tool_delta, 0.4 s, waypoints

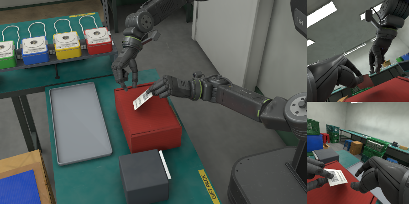R -77 716 918, 21 87 -45, -77 -13 -62, 9, tips 12 24 104, 13 54 105, 5 37 62, -8 34 56, -18 32 50. L -16 713 886, -88 48 1, 46 85 27, 0, tips 13 -33 104, 15 -41 105, 5 -38 52, -8 -36 47, -18 -35 43. Base. Camera 852, -1 65 76, 100 1 0

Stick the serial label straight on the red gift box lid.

R500500500500500500499t499499500i500500501m500501499r500500500l500500500 L498499500t507490496i501509496m500501501r500501500l500501501 B500501500
